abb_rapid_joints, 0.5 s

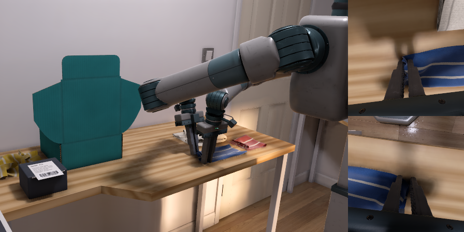R joints 71 -3 -106 101 -118 83 -67, 427 132 14, 12 -2 -99, 5 100 -2, 18. L joints 63 27 -84 93 -98 93 64, 510 119 19, -33 1 -95, -2 -100 0, 8. Torso joints 804. Base. Camera -411 1080 547, 71 -64 -27, -66 -75 6
T_ROB_R: MoveAbsJ [70.9,-3.1,-105.7,101.0,-118.0,83.5,-67.4], vmax, fine, tool0;
T_ROB_R: g_MoveTo 17.9;
T_ROB_L: MoveAbsJ [62.6,27.2,-83.7,92.7,-97.8,93.2,63.9], vmax, fine, tool0;
T_ROB_L: g_MoveTo 8.4;
Set_torso [804.0];
Set_base [0.0,0.0,0.0];

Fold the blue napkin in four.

T_ROB_R: MoveAbsJ [70.9,-2.6,-106.1,101.5,-118.3,83.4,-67.3], vmax, fine, tool0;
T_ROB_R: g_MoveTo 9.7;
T_ROB_L: g_MoveTo 4.7;
Set_base [-0.3,0.2,0.0];
